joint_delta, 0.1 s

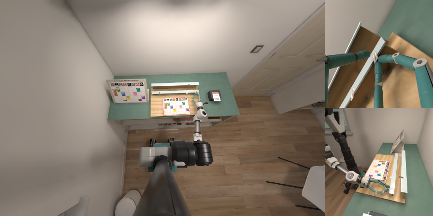R joints 0 15 8 70 -52 15 -117, 663 -419 66, 98 1 -21, -21 -1 -98, 11, tips 0 -24 200, 5 2 198, -5 2 198. Torso joints 494. Base. Camera 32 -10 1194, 38 -1 -93, -2 -100 0

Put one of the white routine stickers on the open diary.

R500500500500500500500495t500503501i497500499m502499499
